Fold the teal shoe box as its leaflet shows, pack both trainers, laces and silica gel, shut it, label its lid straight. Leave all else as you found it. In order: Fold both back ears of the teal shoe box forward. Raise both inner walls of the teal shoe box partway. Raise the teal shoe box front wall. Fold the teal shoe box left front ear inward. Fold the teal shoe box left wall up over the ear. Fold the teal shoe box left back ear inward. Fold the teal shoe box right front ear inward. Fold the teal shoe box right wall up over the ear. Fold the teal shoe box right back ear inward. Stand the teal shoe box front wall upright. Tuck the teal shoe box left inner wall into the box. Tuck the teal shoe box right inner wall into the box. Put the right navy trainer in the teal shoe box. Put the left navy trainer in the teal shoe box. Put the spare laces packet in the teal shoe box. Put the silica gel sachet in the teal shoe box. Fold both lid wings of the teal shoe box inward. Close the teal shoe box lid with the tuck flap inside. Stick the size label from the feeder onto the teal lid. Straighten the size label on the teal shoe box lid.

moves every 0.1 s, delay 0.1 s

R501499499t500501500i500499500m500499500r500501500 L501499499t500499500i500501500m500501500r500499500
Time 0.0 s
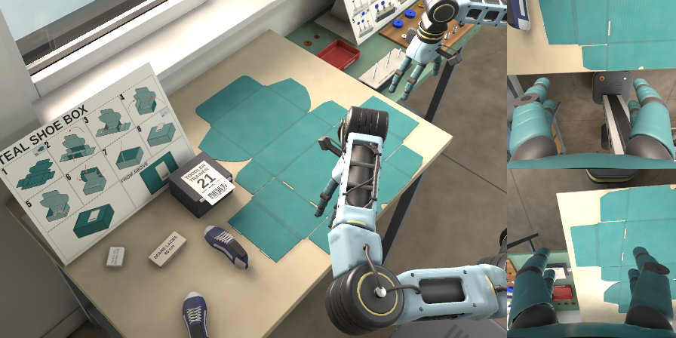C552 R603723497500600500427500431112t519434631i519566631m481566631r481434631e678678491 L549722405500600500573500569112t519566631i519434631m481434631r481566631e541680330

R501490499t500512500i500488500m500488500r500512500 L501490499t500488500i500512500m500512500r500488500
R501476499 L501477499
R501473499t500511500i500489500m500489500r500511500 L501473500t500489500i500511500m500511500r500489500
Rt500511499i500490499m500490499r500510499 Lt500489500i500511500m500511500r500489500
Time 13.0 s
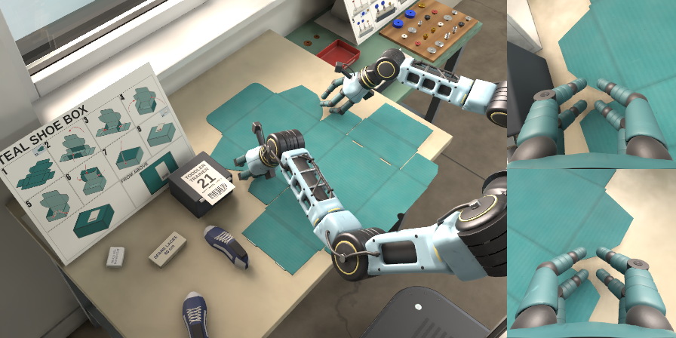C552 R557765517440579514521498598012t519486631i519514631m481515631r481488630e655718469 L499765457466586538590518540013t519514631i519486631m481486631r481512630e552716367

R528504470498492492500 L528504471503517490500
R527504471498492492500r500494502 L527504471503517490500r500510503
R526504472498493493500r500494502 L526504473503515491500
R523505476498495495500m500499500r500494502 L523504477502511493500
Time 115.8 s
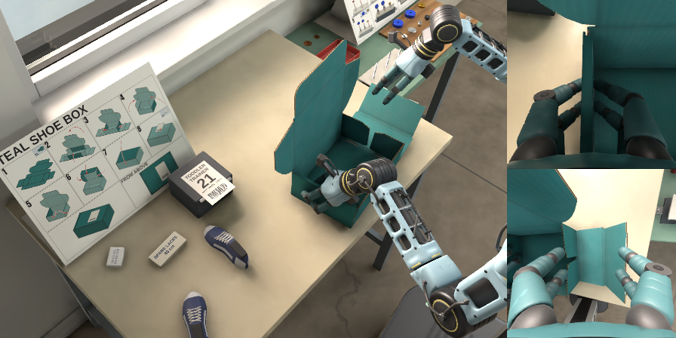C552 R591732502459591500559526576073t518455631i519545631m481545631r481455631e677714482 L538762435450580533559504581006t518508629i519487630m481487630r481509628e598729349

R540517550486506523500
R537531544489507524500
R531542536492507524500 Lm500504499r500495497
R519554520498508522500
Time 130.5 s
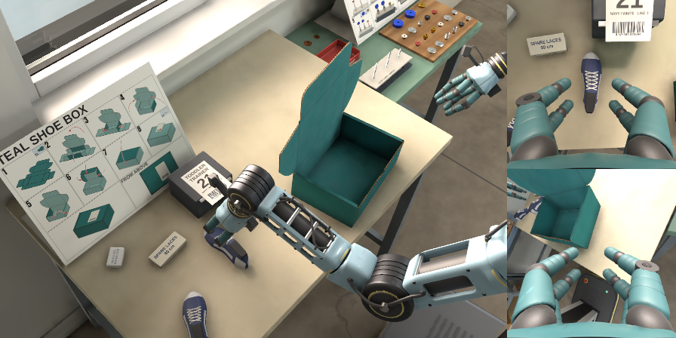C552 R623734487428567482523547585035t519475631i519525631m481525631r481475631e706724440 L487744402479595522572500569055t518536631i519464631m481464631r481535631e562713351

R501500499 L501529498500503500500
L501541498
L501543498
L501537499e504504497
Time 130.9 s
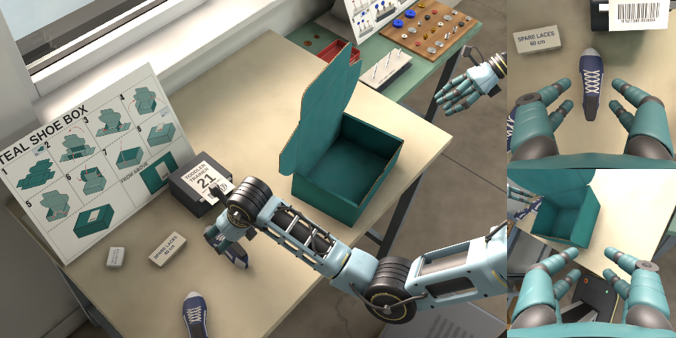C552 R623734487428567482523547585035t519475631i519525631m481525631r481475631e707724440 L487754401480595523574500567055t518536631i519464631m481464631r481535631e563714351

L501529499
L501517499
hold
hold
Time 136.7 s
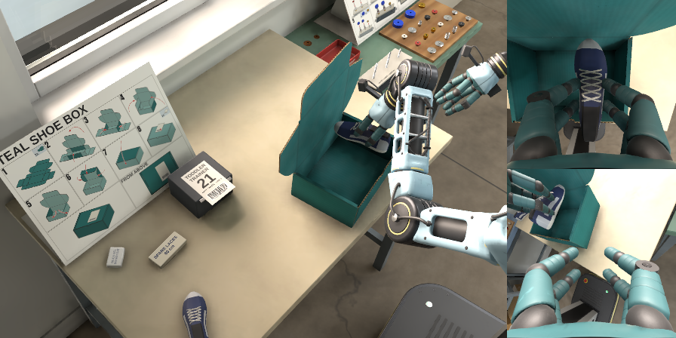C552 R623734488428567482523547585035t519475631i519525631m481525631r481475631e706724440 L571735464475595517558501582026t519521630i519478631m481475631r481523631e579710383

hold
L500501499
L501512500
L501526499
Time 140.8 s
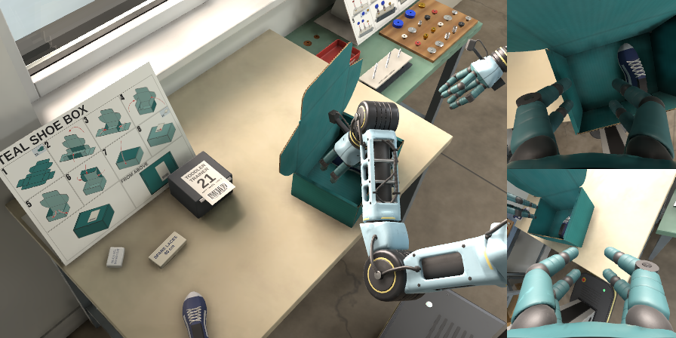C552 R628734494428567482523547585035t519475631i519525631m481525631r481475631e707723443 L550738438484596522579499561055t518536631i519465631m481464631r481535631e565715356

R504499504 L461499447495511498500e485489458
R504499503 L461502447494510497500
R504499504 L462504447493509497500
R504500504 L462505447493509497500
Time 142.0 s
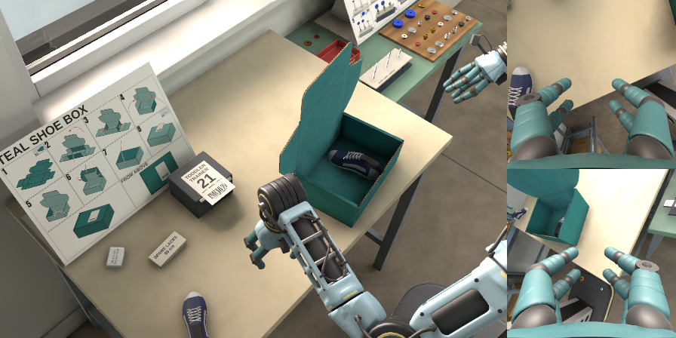C552 R631734499428567482523547585035t519475631i519525631m481525631r481475631e708723446 L510742382499600506595499531055t518536631i519465631m481464631r481535631e556700319

R505499504 L465503447497504500500
R505499504 L465504447497504500500
R505500504 L465504447
R504500504 L471504455498503501500
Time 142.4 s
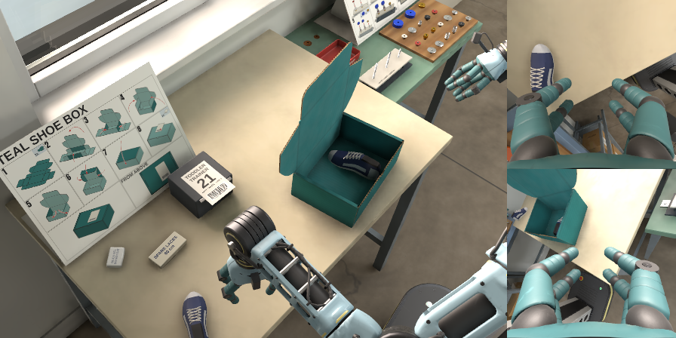C552 R633734500428567482523547585035t519475631i519525631m481525631r481475631e708723447 L497743363501600502597499525055t518536631i519465631m481464631r481535631e555695313

L483502472
hold
hold
L501499500
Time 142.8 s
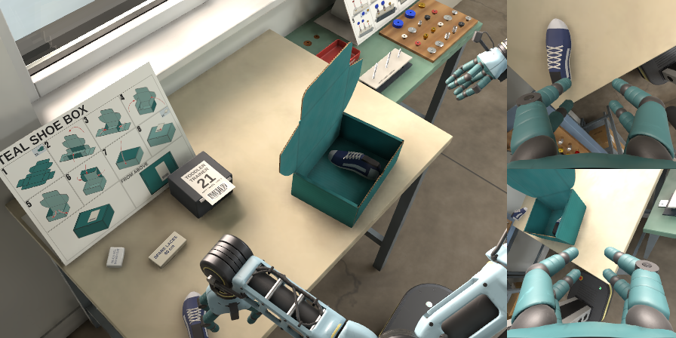C552 R634734501428567482523547585035t519475631i519525631m481525631r481475631e708722448 L490745352500600500597499523055t518536631i519465631m481464631r481535631e555692312

hold
B501503498
B503514490
B506529479
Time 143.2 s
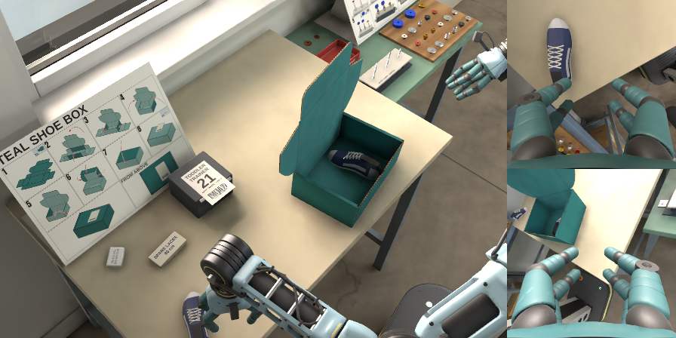C552 R634734501428567482523547585035t519475631i519525631m481525631r481475631e708722448 L489744352500600500597500523055t518536631i519465631m481464631r481535631e554692311

B508541470
B509546466
B509543469
B507532476
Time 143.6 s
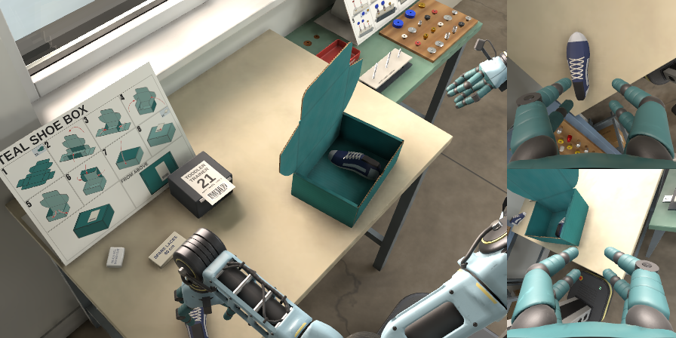C552 R631734492427567488530547583035t519475631i519525631m481525631r481475631e701722433 L476745354500600500599500515055t518536631i519465631m481464631r481535631e538692310

B503516488
hold
hold
hold
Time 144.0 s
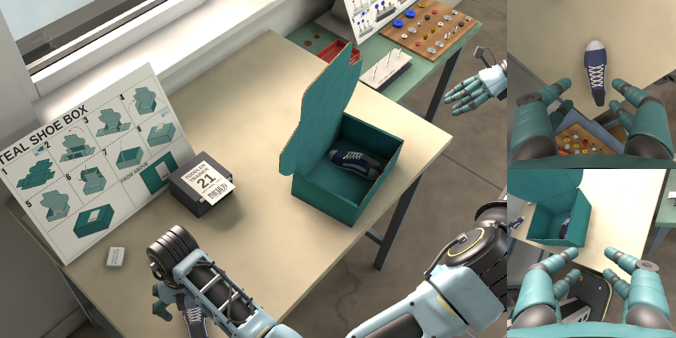C552 R629734487427567492534547582035t519475631i519525631m481525631r481475631e697722425 L468745357500600500599500510055t518536631i519465631m481464631r481535631e528692309

hold
hold
hold
hold
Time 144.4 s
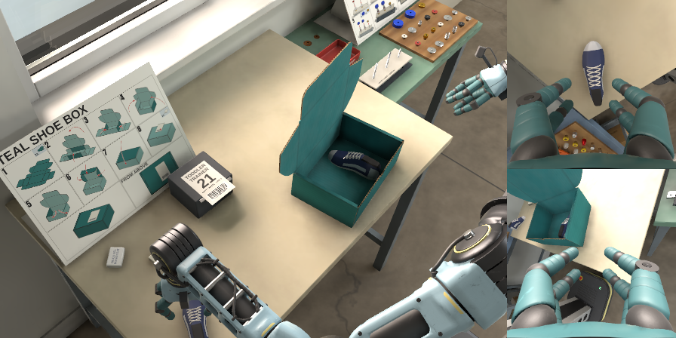C552 R630734488427567491533547582035t519475631i519525631m481525631r481475631e697722426 L468745357500600500599500511055t518536631i519465631m481464631r481535631e528692309

hold
L507504496500495500500
L512512492500490500500
L511523492500490500500
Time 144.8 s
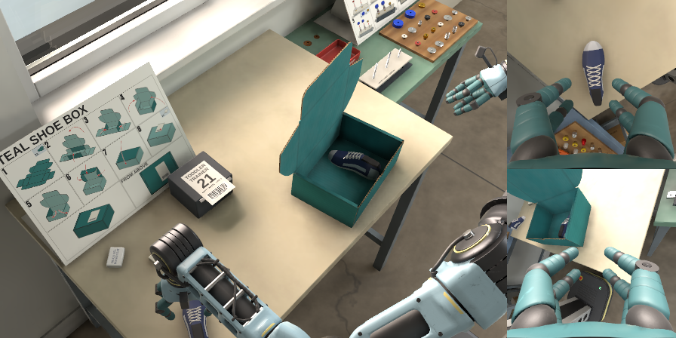C552 R630734488426567491533547582035t519475631i519525631m481525631r481475631e697722426 L469745356500600500599500512055t518536631i519465631m481464631r481535631e528692308

L508531495
L504535498
L502536500
L501530500
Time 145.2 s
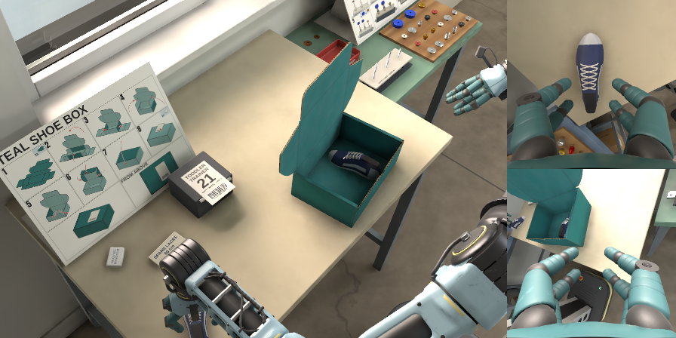C552 R630734488426567491533547582035t519475631i519525631m481525631r481475631e697722426 L472755354500600500598500521055t518536631i519465631m481464631r481535631e531695307

L501523500
L501512500
L501505500
hold
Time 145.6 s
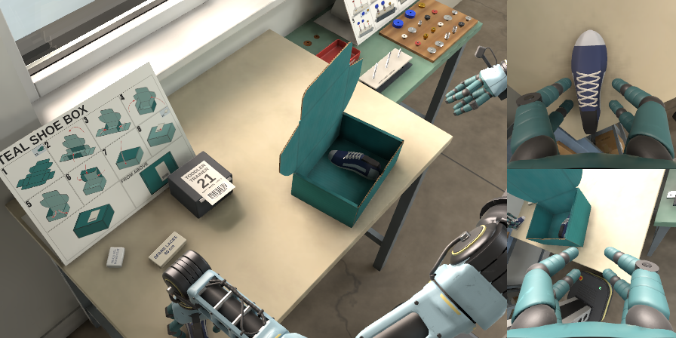C552 R630734488426567491533547582035t519475631i519525631m481525631r481475631e697722426 L472764355500600500598500521055t518536631i519465631m481464631r481535631e532698309

hold
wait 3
L502499500
hold
hold
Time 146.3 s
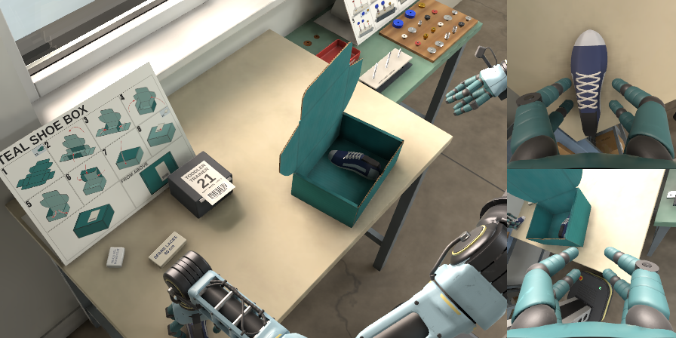C552 R630734488426567491533547582035t519475631i519525631m481525631r481475631e697722426 L472764355500600500598500520055t518536631i519465631m481464631r481535631e532698309

hold
Lt500495500i500505500m500505500r500495500
hold
Lt500495500i500505500m500505500r500495500
Lt500495500i500505500m500505500r500495500
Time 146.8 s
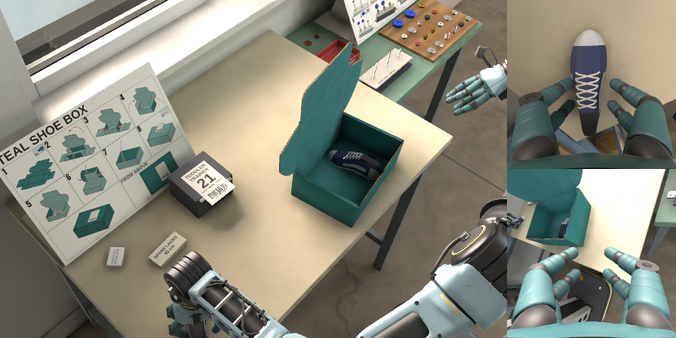C552 R630734488426567491533547582035t519475631i519525631m481525631r481475631e697722426 L472764355500600500598500521048t518532631i519468631m481467631r481532631e532698309

Lt500495500i500505500m500505500r500495500
Lt500495500i500505500m500505500r500495500
Lt500495500i500499500m500506500r500495500
Lt500495500i500499500m500506500r500495500
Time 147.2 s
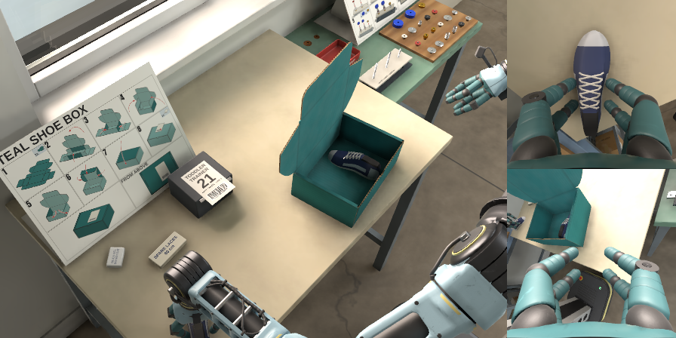C552 R630734488426567491533547582035t519475631i519525631m481525631r481475631e697722426 L472764355500600500598500521038t518526631i519472631m481473631r481527631e532698309

Lt500495500m500506500r500495500
Lt501500500m500500499r500495500
Lt500496499i500506499m500507498r500494498
Lt500490496i500515496m500517494r500486495
Lt500484494i500524492m500527490r500478491
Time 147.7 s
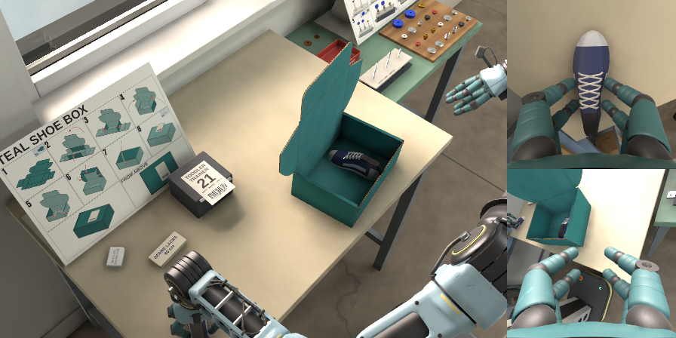C552 R630734488426567491533547582035t519475631i519525631m481525631r481475631e697722426 L472764355500600500598500520035t519523631i519472631m481474631r481523631e532698309

Lt500484494i500524492m500528489r500476490
Lt500486495m500527490
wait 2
L500490499
L500480499500499500500
L505469503501497500500
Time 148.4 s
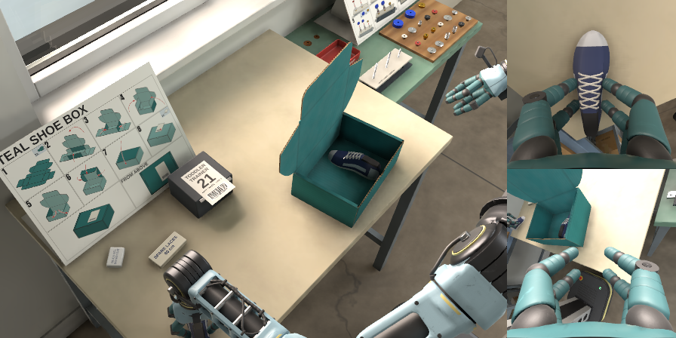C552 R630734488426567491533547582035t519475631i519525631m481525631r481475631e697722426 L472763355500600500598500521031t519521630i519474630m481476631r481522631e532698309

L513464509502495500500
L525464519504493499500
L536468528505491497500
L542472535506491496500
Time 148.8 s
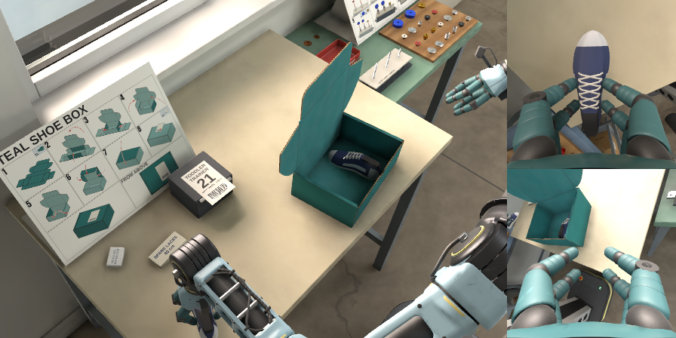C552 R630734488426567491533547582035t519475631i519525631m481525631r481475631e697722426 L477751359500600503596499527031t519521630i519474630m481476631r481522631e532695305

L544475538506492495500
L544477539507492495500
L545479539507493495500
L546481540507493495500
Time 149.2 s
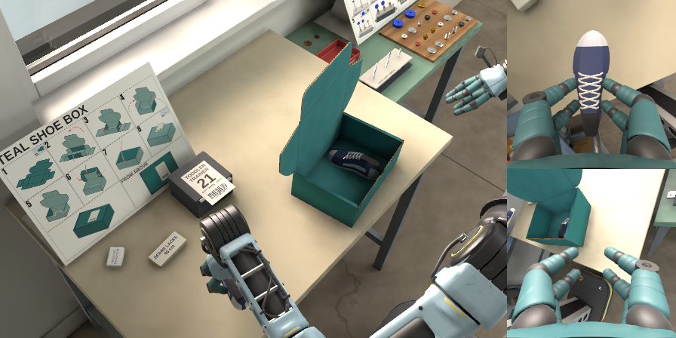C552 R630734488427567491533547582035t519475631i519525631m481525631r481475631e697722426 L492742373504599510593493536031t519521630i519474630m481476631r481522631e533697305

L546483541506493495500e501512515
L546485542506493495500
L547487542506493496500
L547489542506493496500
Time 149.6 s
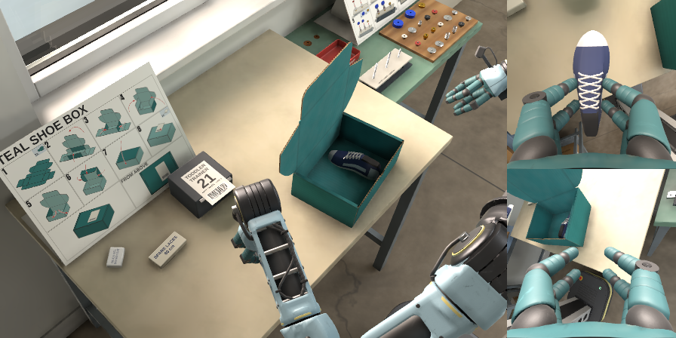C552 R630734488427567491533547582035t519475631i519525631m481525631r481475631e697722426 L508736387507598518589485543031t519521630i519474630m481476631r481522631e534701309

L547491542506493496500
L546493543506492496500
L546495543505492497500
L545496544504492497500
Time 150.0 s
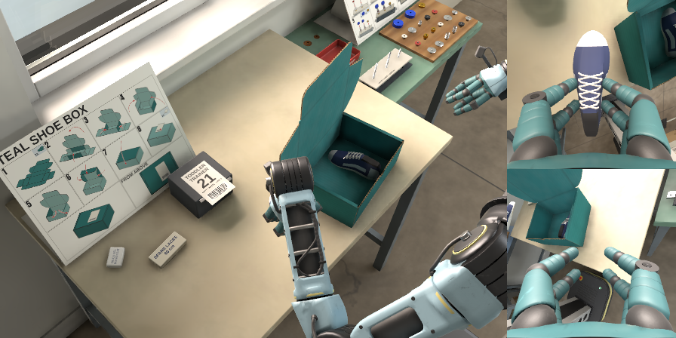C552 R630734488427567491533547582035t519475631i519525631m481525631r481475631e697722426 L524734403509596525584479551031t519521630i519474630m481476631r481522631e536708319

L545498544503492498500
L545499545503492498500
L544500545502491499500
L543502545499490499500
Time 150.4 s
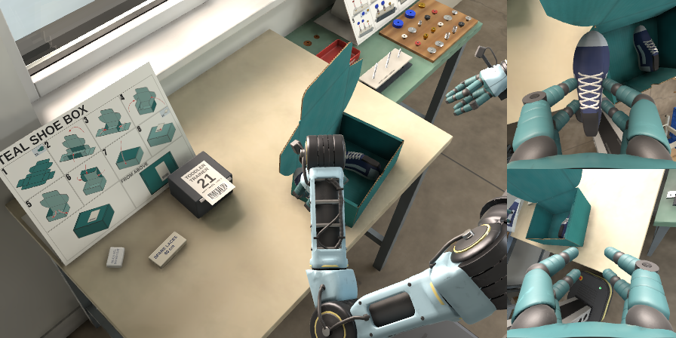C552 R630734488427567491533547582035t519475631i519525631m481525631r481475631e697722426 L539733419509595529578475558031t519521630i519474630m481476631r481522631e539714333

L542503546496489500500
L540504548493488500500
L537504550489487501500
L531503551482486502500
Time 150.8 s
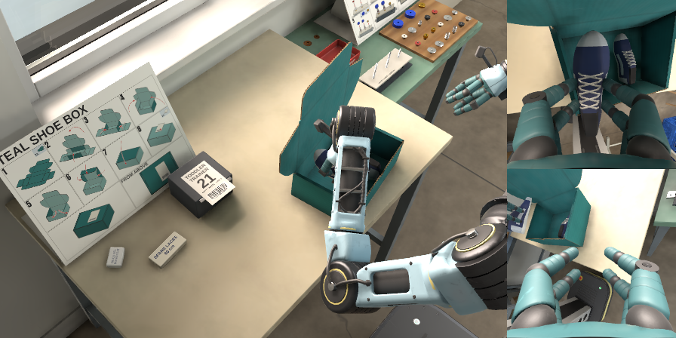C552 R630734488427567491533547582035t519475631i519525631m481525631r481475631e697722425 L554735436505597524569479570031t519521630i519474630m481476631r481522631e545716352

L524500547477486504500
L515498531482490504500
L507498514
hold
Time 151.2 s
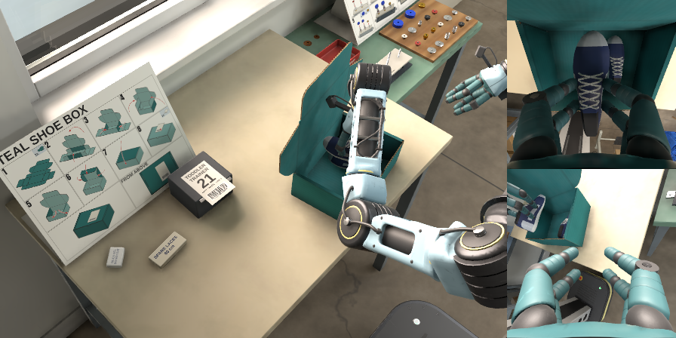C552 R630734488426567491533547582035t519475631i519525631m481525631r481475631e697722425 L561736451500600500558500582031t519521630i519474630m481476631r481522631e554706378

hold
hold
hold
hold
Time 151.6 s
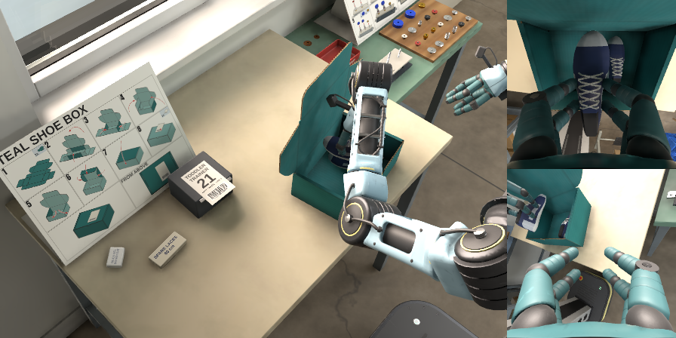C552 R630734488426567491533547582035t519475631i519525631m481525631r481475631e697722425 L561735451500600500557500582031t519521630i519474630m481476631r481522631e555705379

hold
hold
hold
L500514498
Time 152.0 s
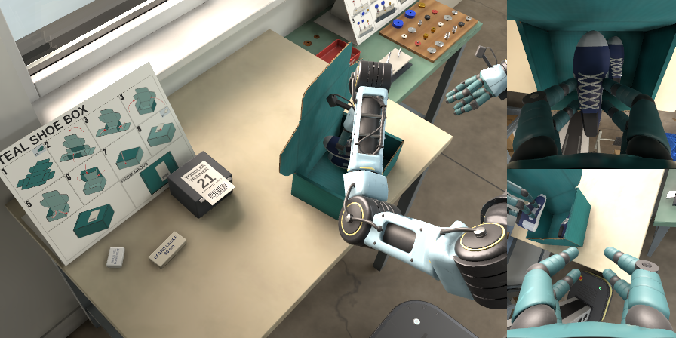C552 R630734488426567491533547582035t519475631i519525631m481525631r481475631e697722425 L561736451500600500557500582031t519521630i519474630m481476631r481522631e555705379

L500528499e500506494
L500540499
L499542499500500500500
L499544498
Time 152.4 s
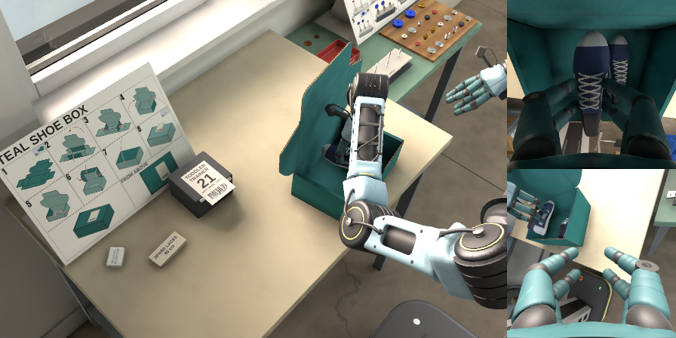C552 R630734488426567491533547582035t519475631i519525631m481525631r481475631e697722425 L561746452500600500557500582031t519521630i519474630m481476631r481522631e555707378

L500544498t499487496i501523493m501526490r501476490
L500538498i501523493m501526490r501476490
L500529498i501522493m501527490r501476490
L500517498i501522493m501526490r501476491
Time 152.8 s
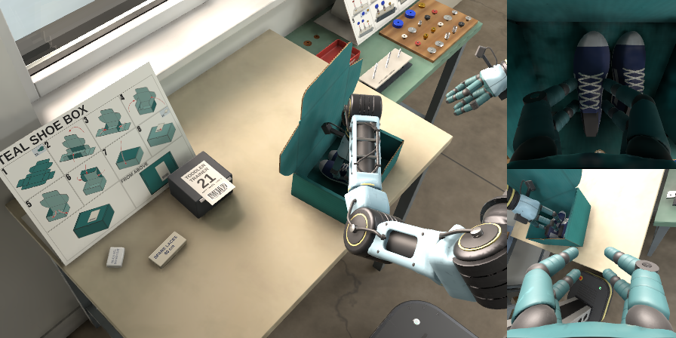C552 R630734488426567491533547582035t519475631i519525631m481525631r481475631e697722425 L561760451500600499557501582031t518521630i519474630m481476631r481522631e558710376

Li501522493m501526490r501476491
Li501522493m501526490r501476491
Li501522493m501526490r501476490
Li501522493m501526490r501476490
Li501522493m501526490r501476490
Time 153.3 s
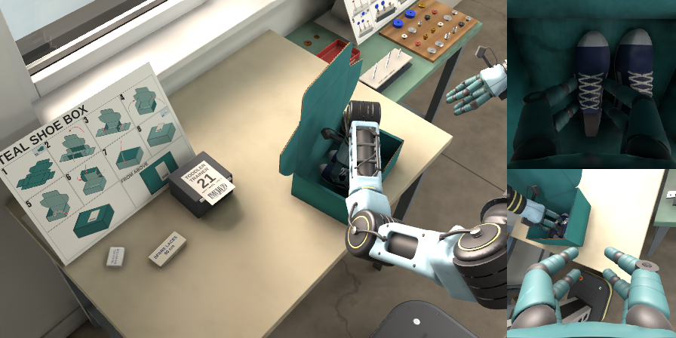C552 R630734488426567491533547582035t519475631i519525631m481525631r481475631e697722425 L561763451500600500557500582033t518522630i519473631m481475631r481523631e558711375

Li501522493m501526490r501476490
Li501522493m501526490r501476490
Li501522493m501526490r501476490
Li501522493m501526490r501476490
Li501522493m501526490r501476490
Li501522492m501526490r501476490
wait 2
Lt500493498i501511497m501514496r501487496
Lt500499500i500500501m500499500r500499500
Lt500502500i500498500m500498500r500502500
Lt500504500i500496500m500496500r500504500
Lt500512500i500490500m500490500r500512500
Lt500517500i500485500m500487500r500516500
Lt500512500i500491500m500490500r500512500
Li500497500m500495500
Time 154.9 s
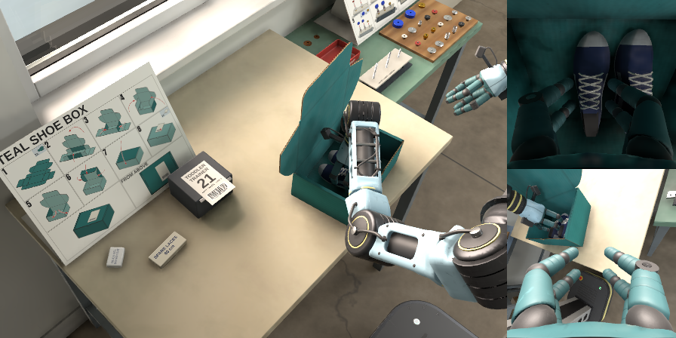C552 R630734488426567491533547582035t519475631i519525631m481525631r481475631e697722425 L561764451500600500557500582052t518533631i519465631m481466631r481532631e558711375

hold
Li500501500
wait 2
L500492499
L500479499
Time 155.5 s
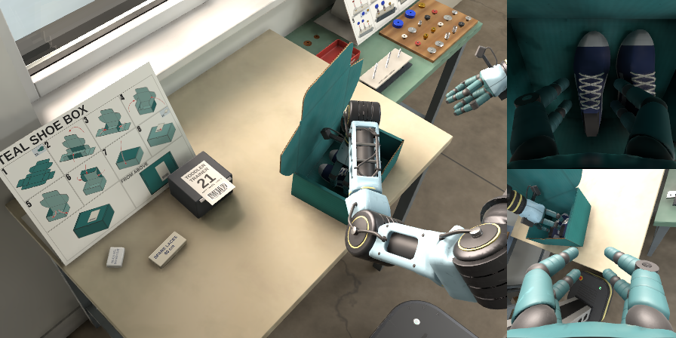C552 R630734488426567491533547582035t519475631i519525631m481525631r481475631e697722425 L561763451500600500557500582061t518539631i519461631m481462631r481538631e558711375

L498464496502501500500e489495499
L495454492505504502500
L488452484509510504500
L479455472514518506500
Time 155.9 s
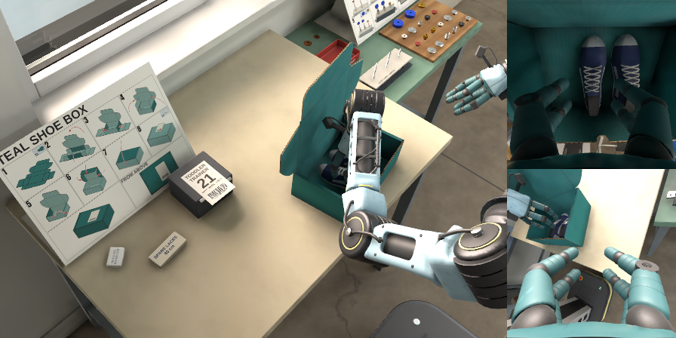C552 R630734488426567491533547582035t519475631i519525631m481525631r481475631e697722425 L560751450498600504560498580061t518539631i519461631m481462631r481538631e555710374

L470464461514525507500
L464475454509529507500
L460486451503531506500e464494448
L459496450497530504500e467489451
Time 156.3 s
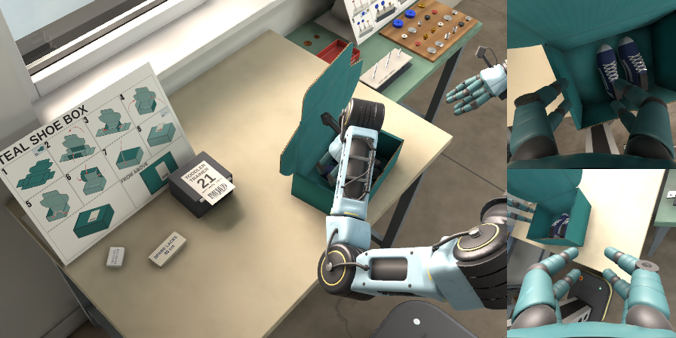C552 R630734488426567491533547582035t519475631i519525631m481525631r481475631e697722425 L550739437494598520581493558061t518539631i519461631m481462631r481538631e544713358

L459503449493528503500e472486453
L460507448491525501500e478485456
L461509448490522501500e482484457
L462510447490519500500
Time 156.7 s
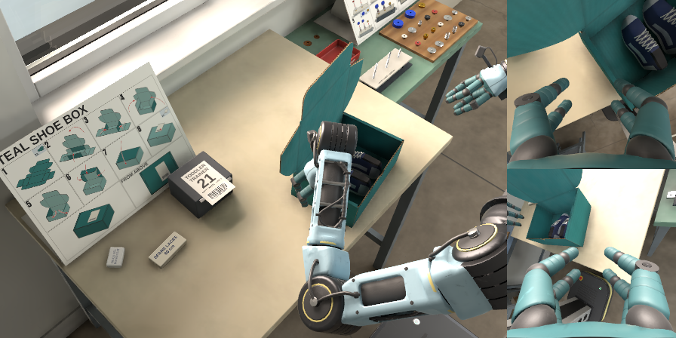C552 R630734488426567491533547582035t519475631i519525631m481525631r481475631e697722426 L536740420496599515596499529061t518539631i519461631m481462631r481538631e534709340

L463511447491516500500
L464510446493514499500
L464509446494512499500
L465509446495510499500
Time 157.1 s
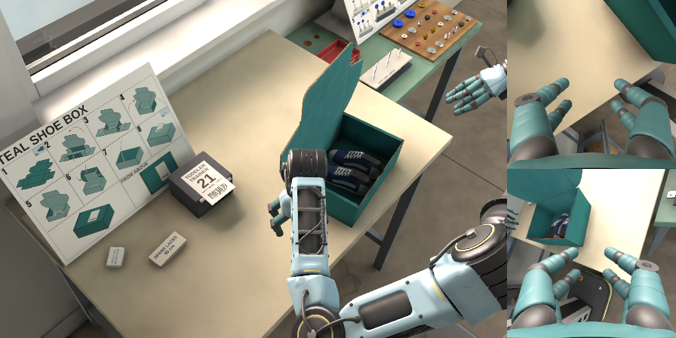C552 R630734488426567491533547582035t519475631i519525631m481525631r481475631e697722425 L524743403499600507599501511061t518539631i519461631m481462631r481538631e530703324

L465509446496508500500
L466509446497507500500
L466509445498506500500
L466509446498506500500
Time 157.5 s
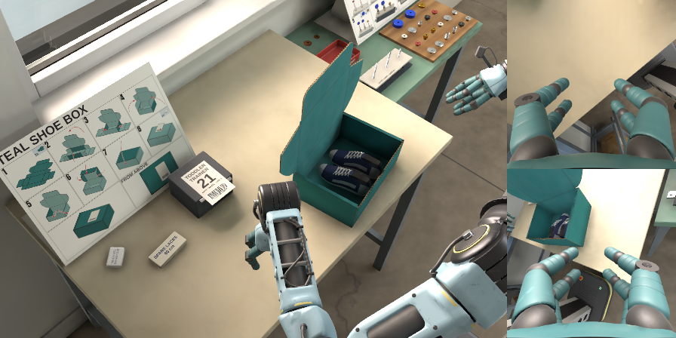C552 R630734488426567491533547582035t519475631i519525631m481525631r481475631e697722426 L510747381500600502600500498061t518539631i519461631m481462631r481538631e529694308

L465510446498505500500
L464510447499504501500
L464512447499503501500
L465513447499503501500
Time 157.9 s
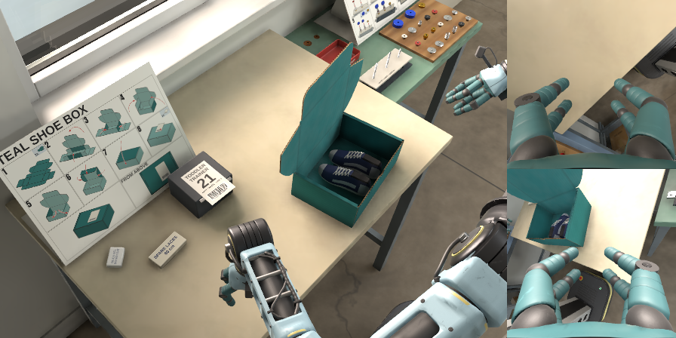C552 R630734488426567491533547582035t519475631i519525631m481525631r481475631e697722426 L498751362500600501600500492061t518539631i519461631m481462631r481538631e531682296

L471510457499503500500
L483505474
hold
hold
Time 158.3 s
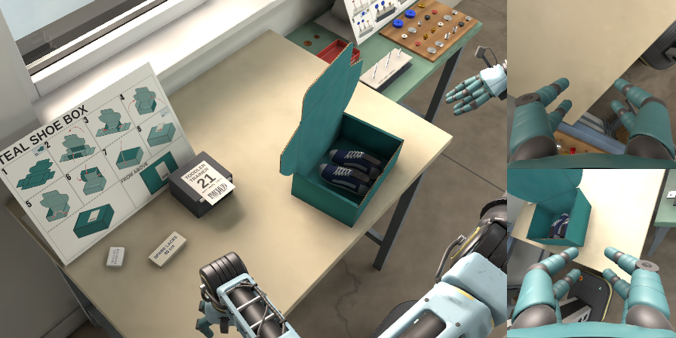C552 R630734488426567491533547582035t519475631i519525631m481525631r481475631e697722426 L488754349501600500599499489061t518539631i519461631m481462631r481538631e532673292

hold
hold
L501500500
B500503497
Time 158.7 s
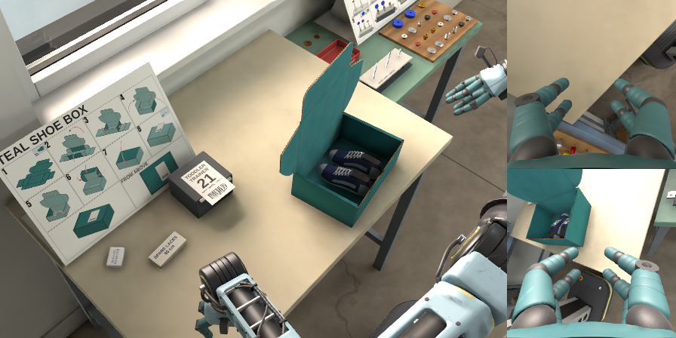C552 R630734488426567491533547582035t519475631i519525631m481525631r481475631e697722426 L488754349501600500599499489061t518539631i519461631m481462631r481538631e532673292

B501510486
B503521471
B506532457
B507541445
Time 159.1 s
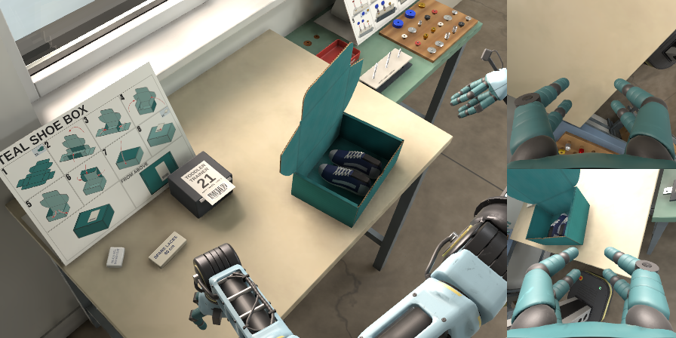C552 R633734485426567495538547580035t519475631i519525631m481525631r481475631e696722420 L484754354500600500599500484061t518539631i519461631m481462631r481538631e525673293

B509548435
B510553429
B510555426
B510554427
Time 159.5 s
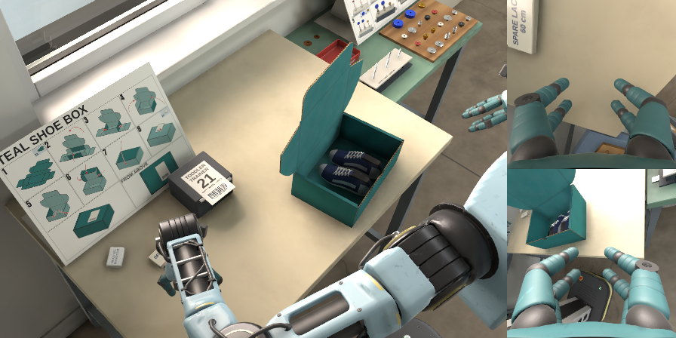C552 R638734471427567510553547571035t519475631i519525631m481525631r481475631e689722398 L466754372500600500594500465061t518539631i519461631m481462631r481538631e498673304

B510551431
B508545439
B506537449
B505528462
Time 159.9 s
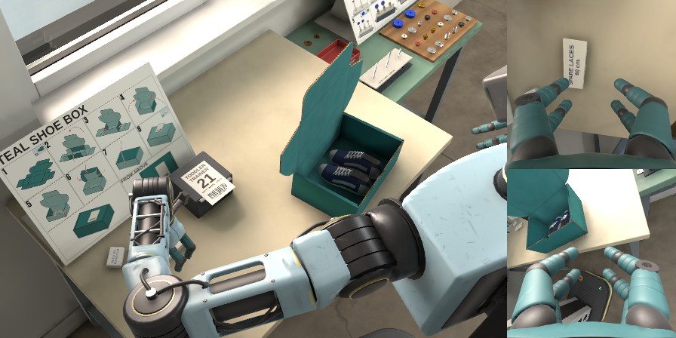C552 R640734458430567524565547559035t519475631i519525631m481525631r481475631e676722375 L453755393501600500585499447061t518539631i519461631m481462631r481538631e470673321

B503517477
hold
hold
hold
